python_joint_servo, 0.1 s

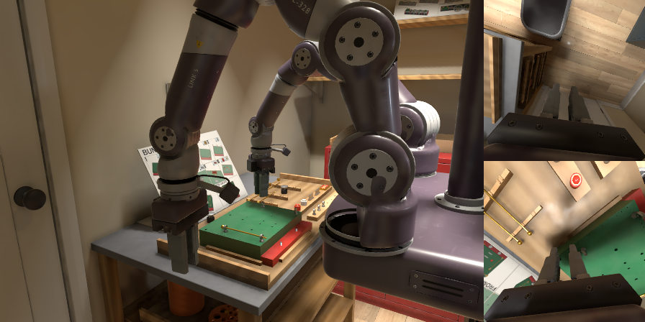R joints 13 43 20 80 0 36 -73, 507 -292 107, 1 0 -100, -86 51 -1, 22. L joints 17 8 28 118 0 25 -11, 339 274 179, 0 0 -100, -11 99 0, 20. Torso joints 766. Base. Camera -47 684 494, 52 -82 -24, -84 -54 -3
right.servo_j([0.228, 0.742, 0.358, 1.403, 0.005, 0.625, -1.274])
right.gripper.move(0.022)
left.servo_j([0.298, 0.144, 0.495, 2.065, 0.000, 0.440, -0.190])
left.gripper.move(0.020)
torso.move(0.766)
base.move(0.000, 0.000, 0.000)

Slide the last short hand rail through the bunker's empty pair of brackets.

right.servo_j([0.322, 0.877, 0.300, 1.244, 0.008, 0.689, -1.587])
left.servo_j([0.297, 0.144, 0.495, 2.065, -0.002, 0.441, -0.187])
